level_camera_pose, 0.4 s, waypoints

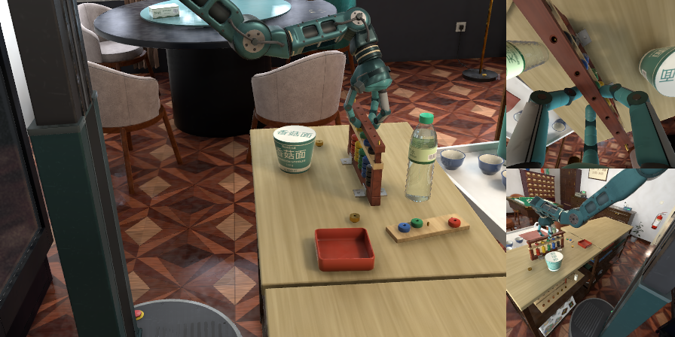R 271 535 1278, 0 100 0, -53 0 85, 30, tips 0 -23 151, 21 12 152, -19 11 151. Base. Camera 1492, -2 46 89, 100 4 0
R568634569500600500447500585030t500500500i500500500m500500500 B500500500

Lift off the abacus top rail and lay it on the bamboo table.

R568631569500600500447500585011t500509497i486492494m511493495
